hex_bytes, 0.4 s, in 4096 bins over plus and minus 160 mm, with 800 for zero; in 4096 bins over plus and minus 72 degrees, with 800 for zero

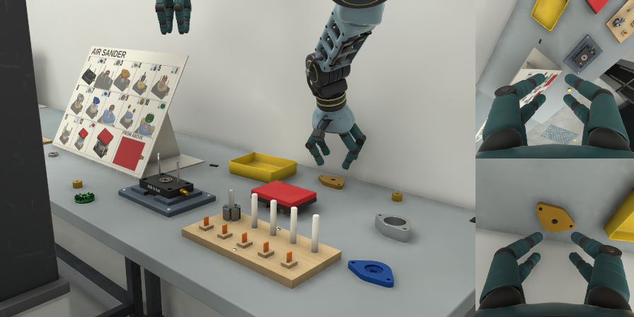R 215 321 1057, 19 93 32, -86 0 50, 41, tips 19 -25 131, 19 32 131, -19 32 131, -19 -32 131. L -133 45 1104, 0 100 0, -8 0 -100, 28, tips 18 22 131, 19 -22 131, -19 -22 131, -19 22 131. Base. Camera 1258, 0 29 96, 100 1 0

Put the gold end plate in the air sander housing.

800800800800800800C9D80085D8008007AE8018007AD801800852801800800800800800800BF0800800800800800800800800800800800800800800800
